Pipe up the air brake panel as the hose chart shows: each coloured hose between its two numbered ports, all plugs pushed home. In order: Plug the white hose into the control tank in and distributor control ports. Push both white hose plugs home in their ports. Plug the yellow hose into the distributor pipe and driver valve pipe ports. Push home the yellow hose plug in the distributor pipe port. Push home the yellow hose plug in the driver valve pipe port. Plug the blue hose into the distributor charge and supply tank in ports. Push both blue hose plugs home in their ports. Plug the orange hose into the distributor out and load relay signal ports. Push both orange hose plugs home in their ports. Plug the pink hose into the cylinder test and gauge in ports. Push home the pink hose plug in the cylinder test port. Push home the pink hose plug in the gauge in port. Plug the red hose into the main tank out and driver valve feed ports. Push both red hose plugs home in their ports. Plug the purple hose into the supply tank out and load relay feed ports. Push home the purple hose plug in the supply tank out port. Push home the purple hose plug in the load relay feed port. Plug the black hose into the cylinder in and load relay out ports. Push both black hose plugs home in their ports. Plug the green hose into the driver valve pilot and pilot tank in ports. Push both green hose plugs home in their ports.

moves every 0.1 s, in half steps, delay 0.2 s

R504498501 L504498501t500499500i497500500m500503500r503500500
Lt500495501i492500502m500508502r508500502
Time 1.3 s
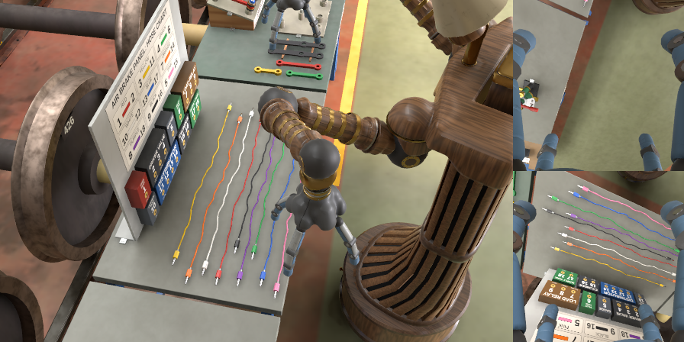C550 R518777645500600500443500418195t500390679i609500679m500609679r391500679e603746692 L525769427500600500558500582196t500610679i610500679m500390679r390500679e507747516

Lt500474508i483500505m500517505r517500505
Lt500474507i483500504m500517504r517500504
Lt500473506i483500504m500517504r517500504
Lt500477503i483500503m500517503r517500503
Lt500481501i483500502m500517502r517500502
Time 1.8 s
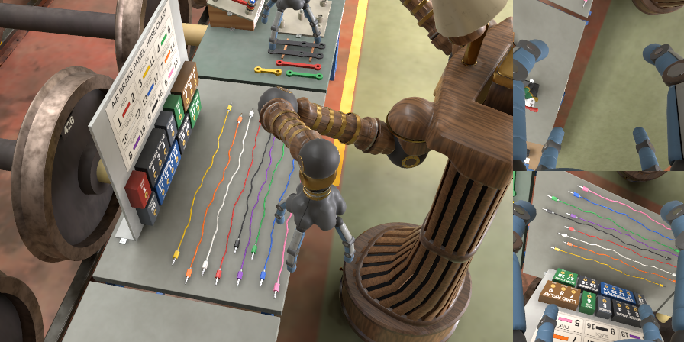C550 R518777645500600500443500418195t500390679i609500679m500609679r391500679e603746692 L525769427500600500558500582158t500585686i592500683m500408683r408500683e507747516

Lt500488499i483500501m500517501r517500501
Lt500493498i483500500m500517500r517500500
Lt500492497i483500499m500517499r517500499
Lt500490497i483500499m500517499r517500499
Lt500489496i483500498m500514498r514500498
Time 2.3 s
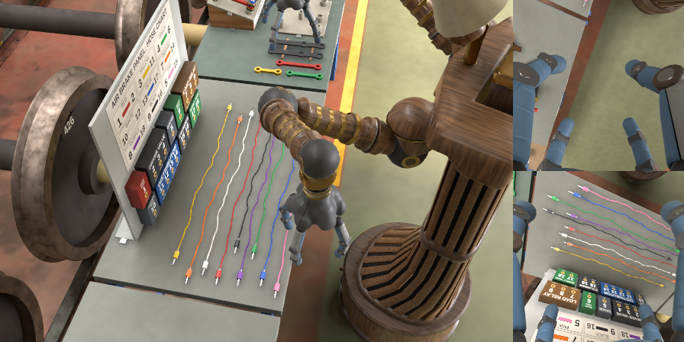C550 R518777645500600500443500418195t500390679i609500679m500609679r391500679e603746692 L525769427500600500557500582107t500560686i567500685m500433685r433500685e507747516

Lt500489495i483500497m500510498r510500498
Lt500491495i484500496m500507497r507500497
Li484500495m500505497r505500497
Lt500498499i484500495m500505497r505500497
L508496501i485500494m500505497r505500497
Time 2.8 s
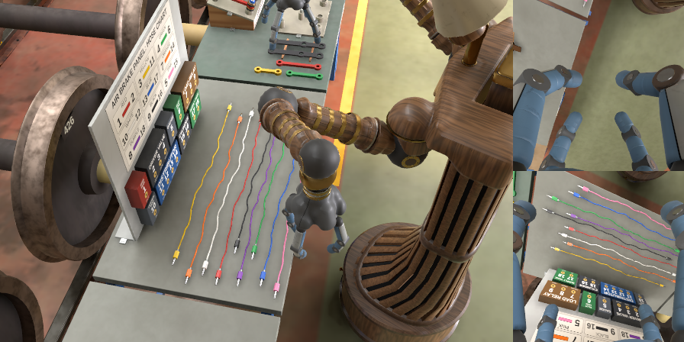C550 R518777645500600500443500418195t500390679i609500679m500609679r391500679e603746692 L525769427500600500557500582072t500543679i541500681m500452682r452500682e507747516

Li485500493
Li485500493m500502499r502500499
Li486500492
Li486500491
Rt500502499i499500499m500499499r501500499 Li487500491
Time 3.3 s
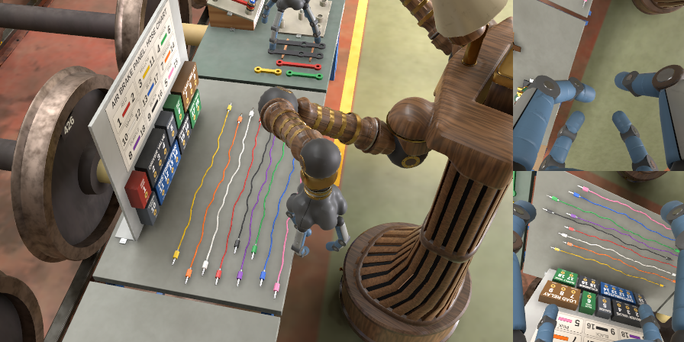C550 R518777645500600500443500418195t500390679i609500679m500609679r391500679e603746692 L525769427500600500557500582066t500542679i517500672m500457679r457500679e507747516

Rt500510503i487500504m500487504r513500504 Li488500490
Rt500526508i483500505m500483505r517500505 Li488500490
Rt500526506i485500504m500483504r517500504 Li489500489
Rt500527504i483500503m500483503r517500503 Li489500489
Rt500523502i483500502m500483502r517500502 Li490500488
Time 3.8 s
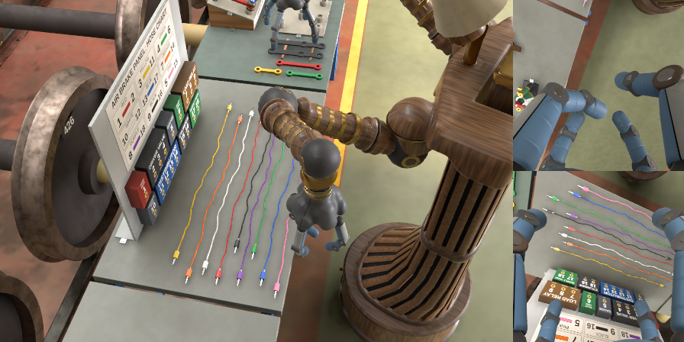C550 R518777645500600500443500418168t500409685i596500683m500596683r404500683e603746692 L525769427500600500557500582065t500542679i497500657m500458679r458500679e507747516

Rt500521501i483500502m500483502r517500502 Li491500488
Rt500515499i483500501m500483501r517500501 Li491500488
Rt500509498i483500500m500483500r517500500 Li492500487
Rt500508497i483500499m500483499r517500499 Li493500487
Rt500509496i483500498m500483498r517500498 Li493500487
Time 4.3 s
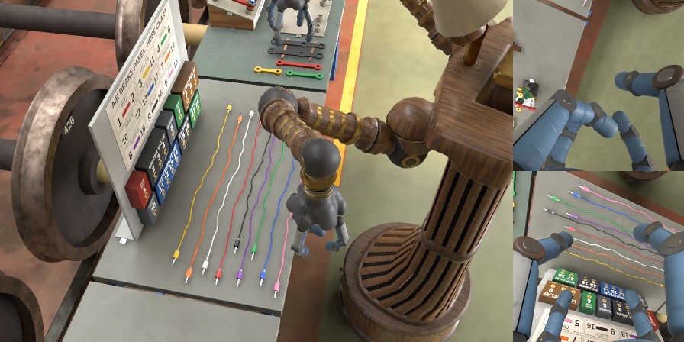C550 R518777645500600500443500418109t500442686i571500686m500571686r429500686e603746692 L525769427500600500557500582065t500542679i482500639m500458679r458500679e507747516

Rt500510496i483500498m500487498r513500498 Li494500487
Rt500509496i484500497m500490498r510500498 Li496500489
Rt500505497i484500496m500493497r507500497 Li499500492
Ri484500495m500495497r505500497 Li500500494
R506498501i484500495m500495497r505500497 Li501500495
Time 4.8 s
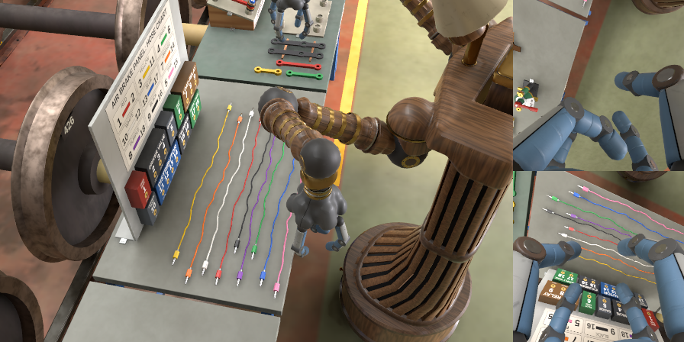C550 R518777645500600500443500418073t500457680i545500682m500549683r451500683e603746692 L525769427500600500557500582065t500542679i474500619m500458679r458500679e507747516

R508498501i485500494m500496498r504500498
R508498501i485500494
Ri486500492
Ri486500492
Ri487500492
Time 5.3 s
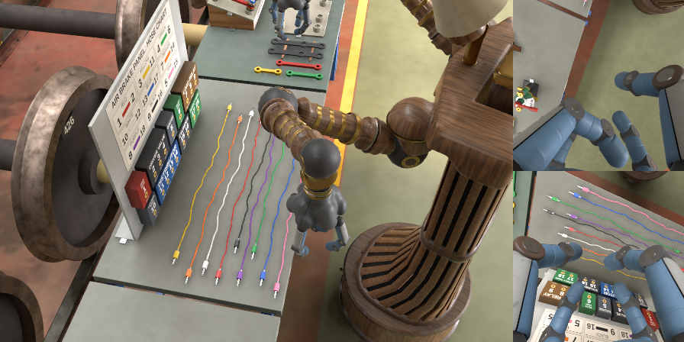C550 R519777645500600500443500418065t500458679i521500674m500543679r457500679e603746692 L525769427500600500557500582065t500542679i474500613m500458679r458500679e507747516

Ri487500491 B501500502
Ri488500491 B505502511
Ri488500490 B512504526
Ri489500490 B520506541
Ri489500489 B526508554
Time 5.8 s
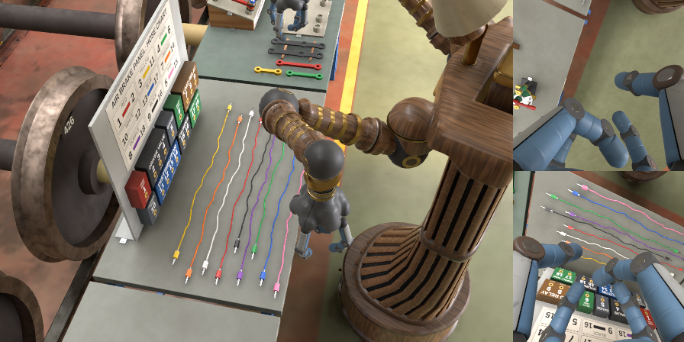C550 R516776643500600500445500417065t500458679i501500660m500542679r458500679e601746692 L528769424500600500555500583065t500542679i474500613m500458679r458500679e507747514

Ri490500489 B529511562
Ri491500488 B531511565
Ri491500488 B530511565
Ri492500488 B528510561
Ri493500488 B524508551
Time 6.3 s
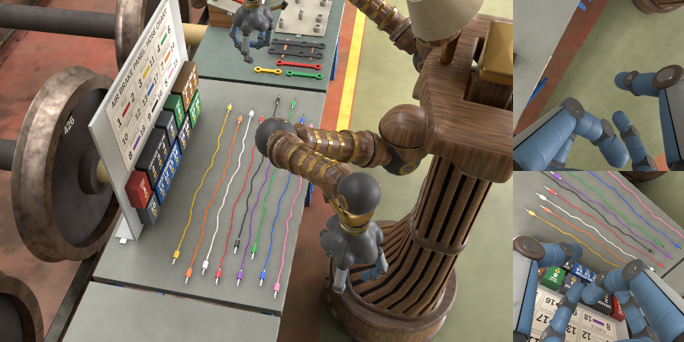C550 R484777612501600500465500406065t500458679i485500643m500542679r458500679e560746681 L545770402501600500536500593065t500542679i474500613m500458679r458500679e506747488

Ri493500487 B518506539
Ri494500487 B510504524
Ri496500489
Ri498500492
Ri500500494
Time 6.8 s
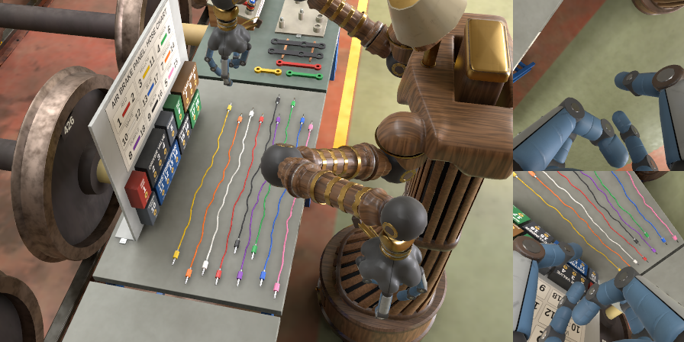C550 R469777589501600501479501402065t500458679i474500624m500542679r458500679e530746666 L560769390500600500521500598065t500542679i474500613m500458679r458500679e509746466

Ri500500495
Ri501500496
Ri500500497
hold
Ri500500499
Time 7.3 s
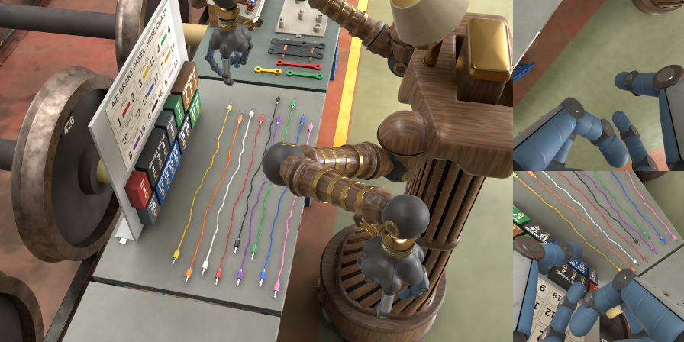C550 R470777589500600500479500402065t500458679i474500614m500542679r458500679e530746666 L561769391500600500521500598065t500542679i474500613m500458679r458500679e509747466

hold
hold
Lt500491503m500507501r507500501
Lt500489501
Lt500482496m500507501r507500501
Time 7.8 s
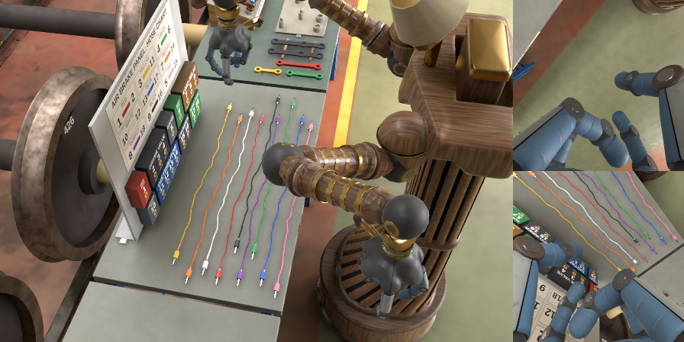C550 R470777589500600500479500402065t500458679i474500613m500542679r458500679e530746666 L561769391500600500521500598065t500542679i474500613m500458679r458500679e509747466

Lt500472485m500509500r509500500
Lt500474485m500509499r509500499
Lt500478486
Lt500482488
Lt500484488
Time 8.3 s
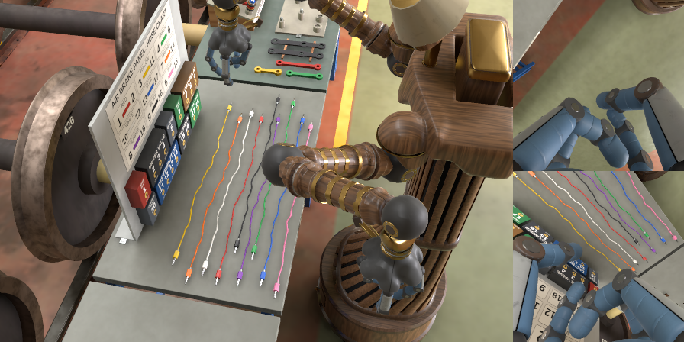C550 R470777589500600500479500402065t500458679i474500613m500542679r458500679e530746666 L561769391500600500521500598017t500507666i474500613m500471679r471500679e509747466

Lt500485488
Lt500486488
Lt500486482
Lt500485479
Rt500512500m500493501r507500501 Lt500486480
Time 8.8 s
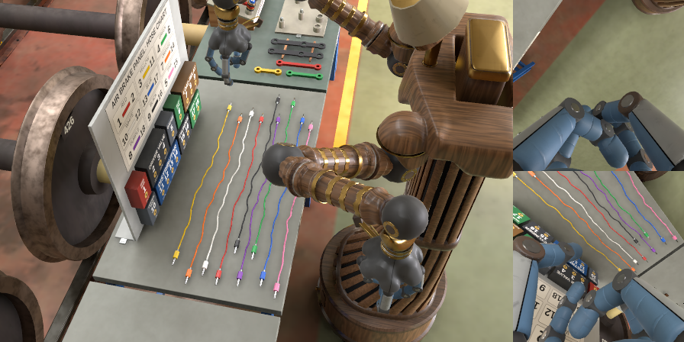C550 R470777589500600500479500402065t500458679i474500613m500542679r458500679e530746666 L561769391500600500521500598000t500482648i474500613m500472679r473500679e509747466

Rt500510502 Lt500488482
Rt500515498m500493501r507500501 Lt500490484
Rt500526487m500491499r509500499 Lt500491485
Rt500527484m500491498r509500498
Rt500523485 Lt500491484
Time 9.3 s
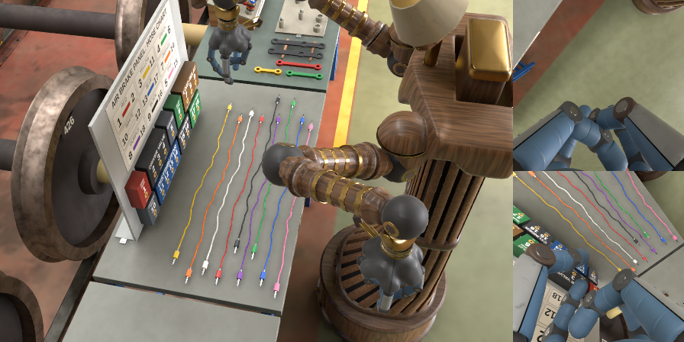C550 R470777589500600500479500402043t500473678i474500613m500535680r465500680e530746666 L561769391500600500521500598000t500475640i474497607m500472679r473500679e509747466

Rt500518487 Lt500491483
Rt500516489m500499500r501500500 Lt500491482
Rt500515489 Lt500491481
Rt500514489
Rt500515481 Lt500491485i500503507
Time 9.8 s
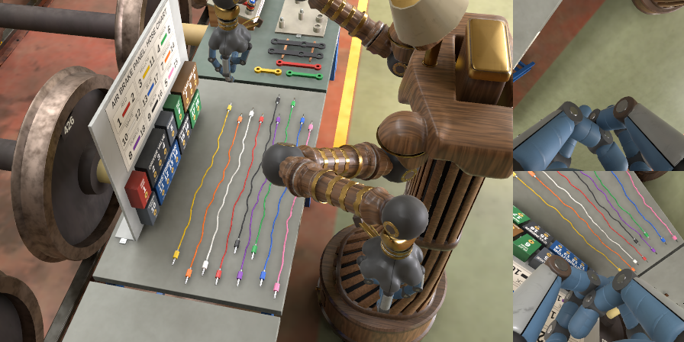C550 R470777589500600500479500402000t500509655i474500613m500528679r472500679e530746666 L561769391500600500521500598000t500474639i474497606m500472679r473500679e509747466

Rt500515479
Rt500514481
Rt500511483
R503490503e496494493 L503488503e496494501
R503474503t500509485e496478493 L503472503t500492483e496478501
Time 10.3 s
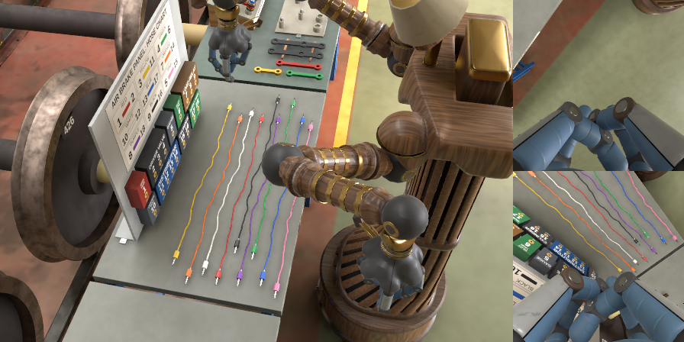C550 R470777589500600500479500402000t500525641i473503609m500528679r472500679e530746666 L561769391500600500521500598000t500474640i474497606m500472679r473500679e509747466

R506458501t500509485e496464493 L503458503t500491482e498466501
R506448501t500509484e496458489 L506450501t500491481e500460500
R503450503t500509483e496460489 L506450501t500491482e500460500
R503458503t500509482e496464493 L503458503t500492485e498464501
R503462503t500509481e496466493 L501460502e495466503
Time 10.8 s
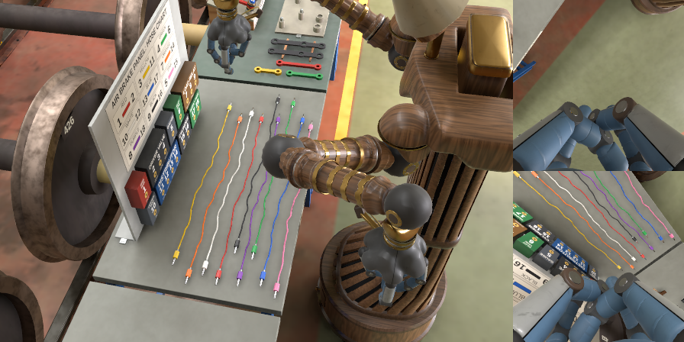C550 R470767589500600500479500402000t500525641i473503607m500528679r472500679e530738665 L561759390500600500521500598000t500474638i473497606m500472679r473500679e510739466

R503464503e495466495 L501462502e495468503
R503474503e494470499 L503474503e491472502
Rt500508485 Lt500491484
Lt500491483
hold
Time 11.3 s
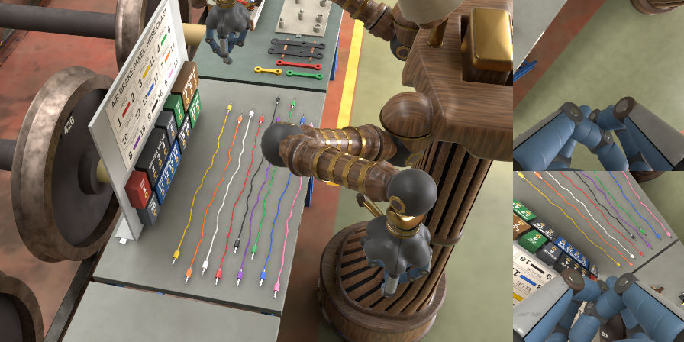C550 R470758589500600500479500402000t500526638i474503606m500528679r472500679e530728665 L561750391500600500521500598000t500474639i473497606m500472679r473500679e510729466

hold
Rt500509484
Rt500509483 Lt500492486 E496500
Lt500492486 E476502
E446506
E421508
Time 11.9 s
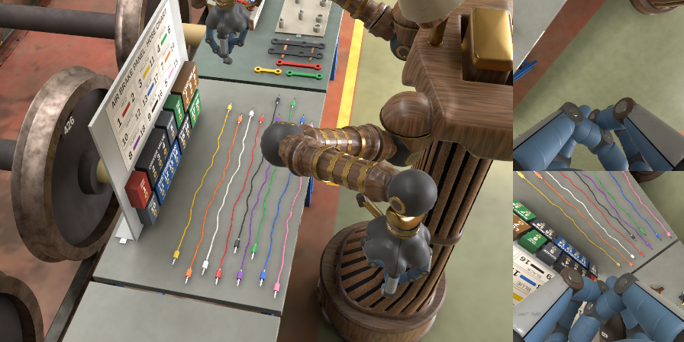C550 R470758589500600500479500402000t500526640i473503605m500528679r472500679e530728666 L561751390500600500521500598000t500474638i473497606m500472679r473500679e509728466

Rt500508485 Lt500492484 E413509
Lt500491483 E428507
R504498502
Lt500491482
hold
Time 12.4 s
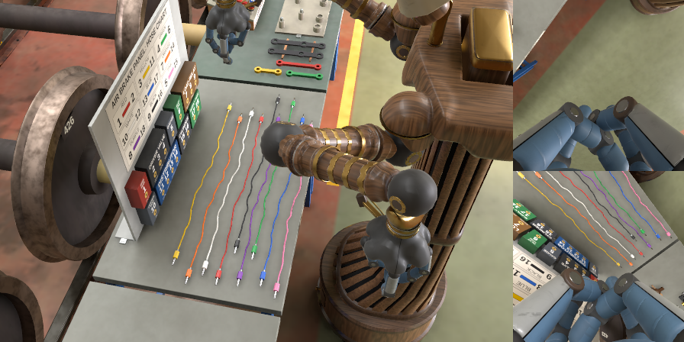C550 R470758589500600500479500402000t500526638i473503606m500528679r472500679e530728666 L561751391500600500521500598000t500474640i473497605m500472679r473500679e509728466

Rt500509483 Lt500492486
Lt500492486
hold
hold
R506518519499504504500t500508486 Lt500492484
R508542537499508506500t500508486 Lt500492483
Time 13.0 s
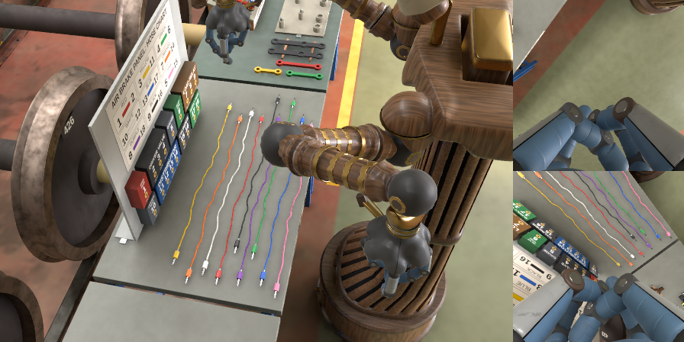C550 R470758589500600500479500402000t500526637i473503606m500528679r472500679e530728666 L561751391500600500521500598000t500474639i473497606m500472679r473500679e509728466

R508560556498512509500e514526567
R507572564496514511500e523530581
R510578565497516513500t500508484e528536582
R509576563497516513500t500508483e528540576
R509576561497514513500e530540571 L504498499
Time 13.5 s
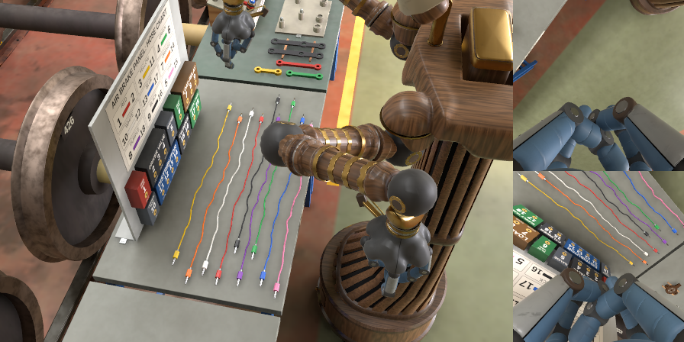C550 R471774602492600499469497405000t500526639i473503605m500528679r472500679e534733681 L561751391500600500521500598000t500474637i473497605m500472679r473500679e509728466

R509576563496514511500e531542569
R509576563498516511500e535542566
R510578565499516513500e538540562
R510578565497516513500e540546561
R510578565497516513500e541548559
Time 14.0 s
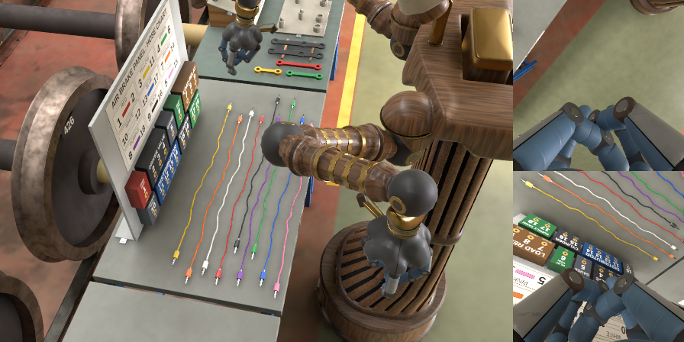C550 R472796619480598499456490411000t500526637i473503605m500528679r472500679e544743702 L561751390500600500521500598000t500474638i473497605m500472679r473500679e509728465

R510578565499514513500e539546551
R509576563499514513500e541548549
R509578563497516513500e542550544
R509578563497516513500e546548543
R509578563499514513500
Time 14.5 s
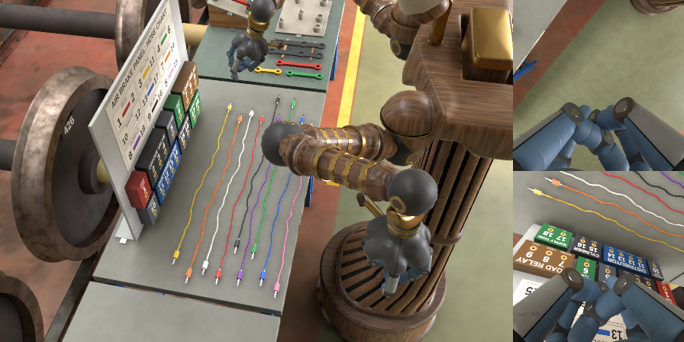C550 R473818636468595501445482418000t500526638i473503605m500528679r472500679e556756718 L561751391500600500521500598000t500474637i473497605m500472679r473500679e509728465

R509578563499514513500
R509578563497516513500
R507578564497516513500e550556532
R509578563499516513500
R509578563499516513500
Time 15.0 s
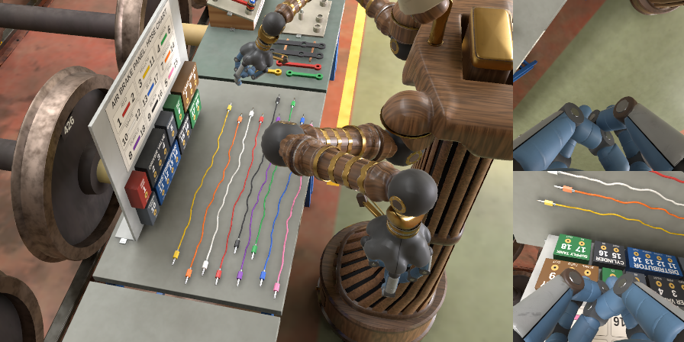C550 R474841654457590504436473428000t500526637i473503605m500528679r472500679e570772730 L561751391500600500521500598000t500474638i473497605m500472679r473500679e509728465

R509578563499516513500
R509576563499516513500e551564518
R508570556499514513500e545562511
R506560550500512510500e540558508
R506548540500510508500e529540504
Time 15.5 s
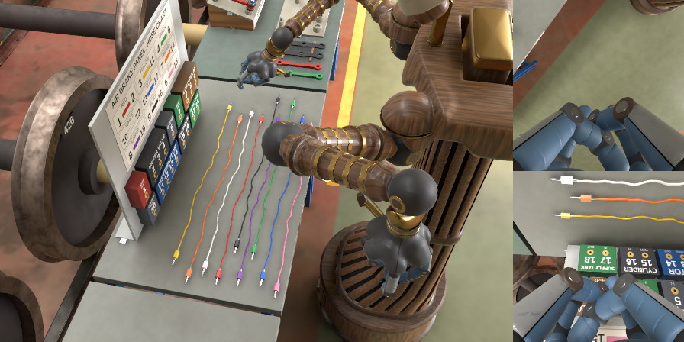C550 R476863671448585509430464439000t500526639i473503604m500528679r472500679e585789737 L561751391500600500521500598000t500474637i473497605m500472679r473500679e510729465

R506536527499506506500e521530502
R503516514e510520500
Re500510498
hold
hold
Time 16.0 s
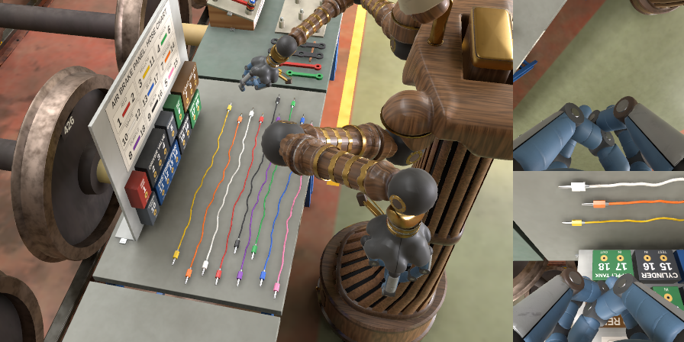C550 R476872679444582512428459443000t500526637i473503605m500528679r472500679e594799738 L561750391500600500521500598000t500474638i473497604m500472679r473500679e509728465

R502498502
hold
hold
R500498500 Lt500492485
hold
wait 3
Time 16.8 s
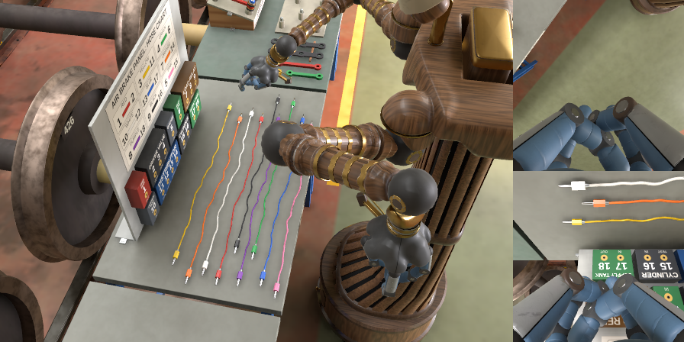C550 R476872679444582512428460443000t500526637i473503605m500528679r472500679e593800738 L561750391500600500521500598000t500474638i472497604m500472679r473500679e509728466

L506498501
L508498500500498498500
L512498499497494497500
L514498499497492497500
L516496501497492497500
L522494499497490495500e494518491
